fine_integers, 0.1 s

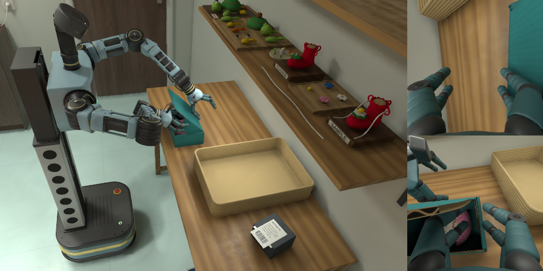R 506 -98 132, 86 -2 -50, -7 -99 -8, 25, tips 19 -21 131, 19 20 131, -19 21 131, -19 -21 131. L 654 11 117, 58 -26 -78, -79 5 -61, 85, tips 19 51 131, 19 -50 131, -19 -50 131, -19 51 131. Base. Camera 211 -1249 1070, 25 72 -64, 96 -28 7
50582,-9817,13232,-26888,1553,-15505,2479,1857,-2079,13106,1857,2020,13092,-1857,2076,13081,-1857,-2054,13074,65382,1076,11705,-17885,20518,-8800,8507,1859,5112,13092,1857,-5016,13097,-1857,-5015,13123,-1857,5141,13094,0,0,0

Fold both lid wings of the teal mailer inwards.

50603,-9827,13232,-26890,1553,-15504,2491,1858,-2090,13107,1857,2020,13091,-1857,2060,13086,-1857,-2066,13068,65389,1081,11593,-17849,20470,-8832,8752,1859,5334,13052,1857,-5050,13093,-1857,-5049,13066,-1857,5069,13084,-2,-2,0
